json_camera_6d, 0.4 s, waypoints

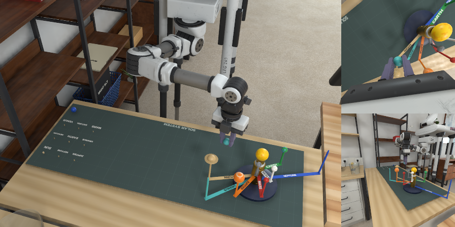R 194 95 1216, 0 74 67, 86 35 -38, 23. Base. Camera 1086, 0 -75 -66
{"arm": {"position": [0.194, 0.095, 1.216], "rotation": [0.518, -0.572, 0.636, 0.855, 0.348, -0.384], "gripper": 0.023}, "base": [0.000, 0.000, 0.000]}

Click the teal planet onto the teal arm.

{"arm": {"position": [0.136, 0.155, 1.129], "rotation": [0.854, -0.340, 0.393, 0.520, 0.569, -0.638], "gripper": 0.000}, "base": [0.000, 0.000, 0.000]}
